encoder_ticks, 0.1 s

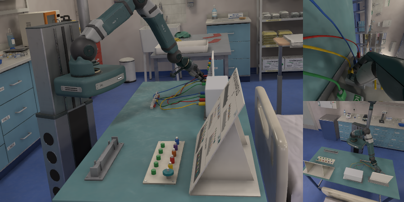R joints -64 50 102 -27 -58, 362 584 66, 66 20 -72, -29 96 0, 0, tips 17 41 122, 16 64 125, 7 45 63. Torso joints 699. Base. Camera 1102 -1205 554, -49 82 -29, 87 49 -8
1316,2619,3206,1742,1391,0,17,41,122,16,64,125,7,45,63,699,0,0,2048

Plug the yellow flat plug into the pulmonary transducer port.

1326,2629,3186,1746,1385,0,22,84,94,28,11,89,7,45,63,699,0,0,2048
